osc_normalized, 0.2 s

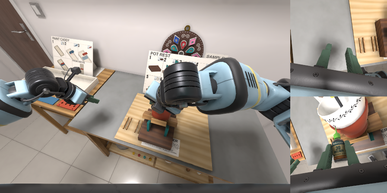R 442 -43 1018, 46 14 -87, -40 -84 -35, 29. L 526 249 955, 43 -32 -85, -59 -81 1, 34. Base. Head 0 47. Camera 178 0 1345, 68 0 -73, 0 -100 0

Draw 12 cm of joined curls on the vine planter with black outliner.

[0.011, -0.003, -0.005, 0.000, 0.000, 0.000, 0.52, 0.000, 0.000, 0.000, 0.000, 0.000, 0.000, 0.39, 0.000, 0.000, 0.000, 0.000, 0.000]
